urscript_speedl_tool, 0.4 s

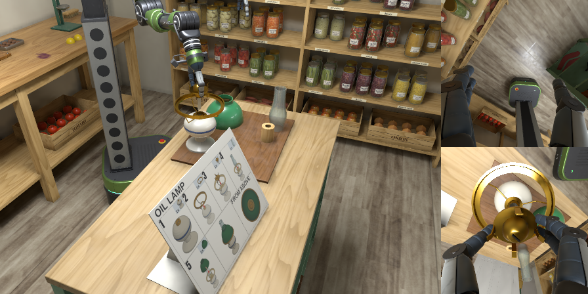R -80 622 1268, 8 100 4, -29 -2 96, 63, tips 0 -40 144, 12 40 147, -12 40 147. L 140 630 2327, 4 100 1, 23 0 -97, 126, tips 0 75 145, 12 -74 147, -12 -74 147. Base. Camera 886, 0 57 82, 100 0 0

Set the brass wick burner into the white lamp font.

speedl(in_tool([0.002, -0.004, 0.019, 0.00, 0.01, 0.00]), a=5) # right
rq_move(156) # right
set_thumb([0.000, -0.008, 0.005]) # right
set_index([0.000, 0.006, 0.001]) # right
set_middle([0.000, 0.005, 0.001]) # right
speedl(in_tool([0.000, 0.000, 0.000, 0.00, 0.00, 0.00]), a=5) # left
rq_move(0) # left
set_thumb([0.000, 0.000, 0.000]) # left
set_index([0.000, 0.000, 0.000]) # left
set_middle([0.000, 0.000, 0.000]) # left
set_base([0.000, 0.000, 0.000])
